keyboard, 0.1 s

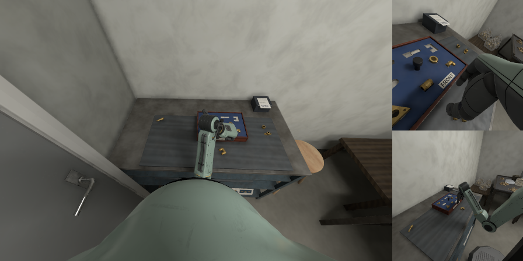R 162 638 442, -3 98 18, 98 -1 21, 31, tips 20 22 148, 20 91 150, 8 53 89, -13 48 80. Base. Camera 1544, 0 80 60, 100 0 0

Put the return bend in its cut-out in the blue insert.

> d1 f4 s15 k2 q3 l1 x1
